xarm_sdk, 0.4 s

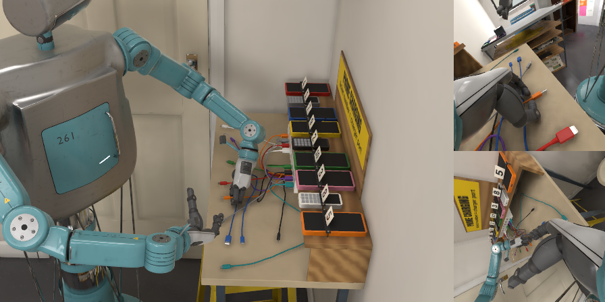R 432 124 201, -59 78 21, 35 48 -80, 96, tips 15 -12 123, 21 106 124, 4 106 125. L 303 375 -5, -20 -20 -96, -70 71 0, 7, tips 19 -31 106, 18 -62 108, 6 -44 74. Base. Camera 1167 -619 1072, -55 62 -56, 74 67 0
right.set_servo_cartesian([432.5, 124.4, 200.9, -75.6, -34.1, 29.2])
right.set_gripper_position(850)
right.move_thumb(15.1, -12.0, 123.1)
right.move_index(21.2, 105.6, 124.2)
right.move_middle(4.1, 106.3, 125.3)
left.set_servo_cartesian([303.4, 375.4, -4.6, -179.8, -16.2, -135.6])
left.set_gripper_position(62)
left.move_thumb(18.6, -31.0, 106.1)
left.move_index(18.1, -62.0, 107.6)
left.move_middle(6.4, -43.9, 74.4)
base.move(0.0, 0.0, 0.0)

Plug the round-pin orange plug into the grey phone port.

right.set_servo_cartesian([432.5, 124.8, 200.8, -75.6, -34.1, 29.2])
right.move_thumb(15.0, -12.0, 123.1)
left.set_servo_cartesian([303.1, 376.1, -6.0, -180.0, -16.1, -135.7])
left.set_gripper_position(0)
left.move_thumb(17.4, -36.0, 106.0)
left.move_index(18.1, -57.0, 107.6)
left.move_middle(6.4, -44.0, 74.5)
base.move(-0.1, -0.1, 0.0)
